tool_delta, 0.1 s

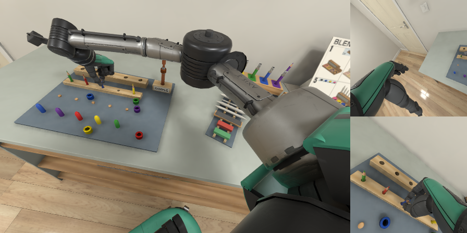R -248 355 452, -3 100 0, 16 1 99, 0, tips 15 37 124, 16 55 126, 6 43 66, -10 41 59, -22 41 53. L -451 -83 95, 0 100 0, 76 0 -65, 96, tips 15 12 123, 21 -106 124, 4 -106 125, -13 -107 122, -28 -104 102. Base. Head -32 39. Camera 1207, 9 76 64, 99 -12 0

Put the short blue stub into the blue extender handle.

R498501470500500501500t501507498i501493497m500500500r500500500l500499500 L500500500 B500500500 E500500
